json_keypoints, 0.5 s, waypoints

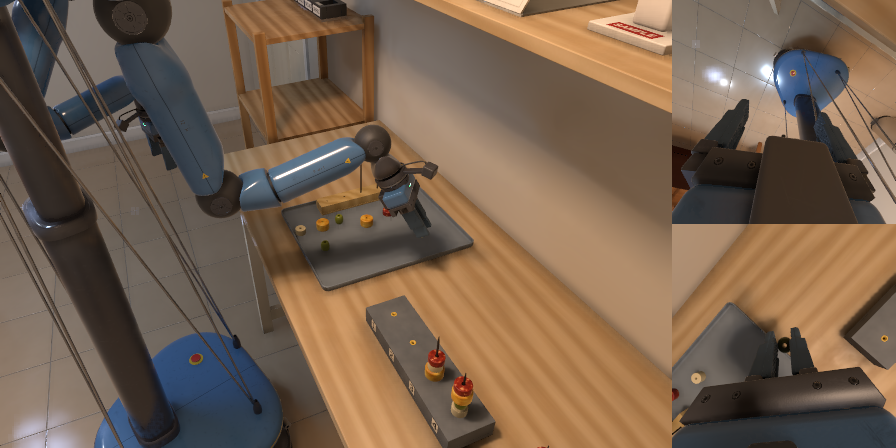R 497 -466 134, 31 -39 -87, -80 -60 -1, 20. L 180 222 132, 0 0 -100, 0 -100 0, 94. Base. Camera -166 -1077 816, 46 65 -60, 80 -60 -4
{"right": {"points": [460.5, -418.4, 237.6, 513.4, -453.7, 133.9, 481.0, -477.8, 133.5]}, "left": {"points": [180.0, 222.0, 251.7, 180.0, 165.0, 131.7, 180.0, 279.0, 131.7]}, "base": [0.0, 0.0, 0.000]}

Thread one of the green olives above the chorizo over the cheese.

{"right": {"points": [352.6, -484.2, 278.8, 387.3, -536.5, 174.8, 350.3, -546.5, 174.6]}, "left": {"points": [180.1, 222.1, 251.7, 180.1, 165.1, 131.7, 180.1, 279.1, 131.7]}}
